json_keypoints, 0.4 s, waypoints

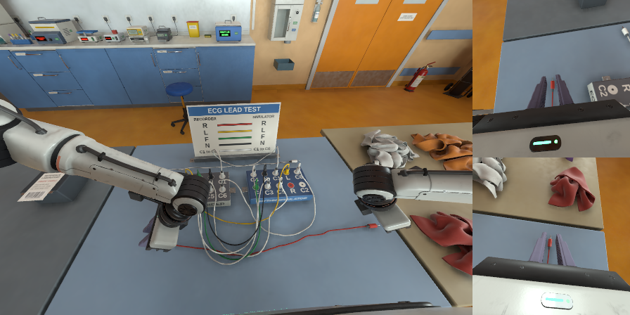R 319 -463 69, 0 -64 -77, -100 0 0, 24. L 318 231 68, 0 64 -77, 100 1 0, 24. Base. Head -4 46. Camera 151 -6 536, 70 -5 -72, -7 -100 0
{"right": {"points": [319.0, -386.5, 161.4, 341.2, -463.1, 69.0, 296.8, -463.1, 68.9]}, "left": {"points": [317.8, 154.8, 160.0, 339.8, 231.6, 67.7, 295.4, 231.3, 67.5]}, "base": [0.0, 0.0, 0.000], "head": [-0.074, 0.798]}

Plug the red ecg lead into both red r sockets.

{"right": {"points": [317.4, -380.5, 107.8, 339.1, -457.2, 15.4, 294.6, -457.0, 15.4]}, "left": {"points": [307.4, 151.8, 108.1, 338.0, 225.2, 15.6, 293.9, 230.3, 15.7]}, "base": [0.2, 0.0, 0.000]}
